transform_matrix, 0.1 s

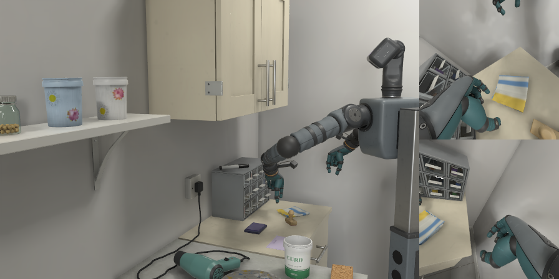R 380 26 173, -3 17 -98, 99 17 0, 20, tips 15 23 124, 15 71 126, 6 43 75, -10 40 66, -21 39 60. L 354 317 83, -3 -5 -100, -78 63 -1, 40, tips 15 -9 124, 15 -84 125, 6 -43 74, -10 -40 66, -22 -39 59. Camera -1285 1165 621, 94 -30 -15, -31 -95 -1
right matrix: -0.166 0.986 -0.030 0.380 0.970 0.168 0.173 0.026 0.176 0.000 -0.984 0.173; gripper: 0.020; thumb: 0.015 0.023 0.124; index: 0.015 0.071 0.126; middle: 0.006 0.043 0.075; ring: -0.010 0.040 0.066; little: -0.021 0.039 0.060
left matrix: -0.627 -0.779 -0.026 0.354 -0.777 0.627 -0.051 0.317 0.056 -0.012 -0.998 0.083; gripper: 0.040; thumb: 0.015 -0.009 0.124; index: 0.015 -0.084 0.125; middle: 0.006 -0.043 0.074; ring: -0.010 -0.040 0.066; little: -0.022 -0.039 0.059

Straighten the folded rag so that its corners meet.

right matrix: -0.166 0.986 -0.030 0.380 0.970 0.169 0.174 0.026 0.176 0.000 -0.984 0.173; index: 0.015 0.071 0.125; middle: 0.006 0.044 0.075; little: -0.021 0.039 0.059
left matrix: -0.730 -0.682 0.029 0.363 -0.683 0.731 -0.010 0.309 -0.014 -0.027 -1.000 0.076; thumb: 0.014 -0.009 0.124; index: 0.015 -0.085 0.125; little: -0.021 -0.039 0.059
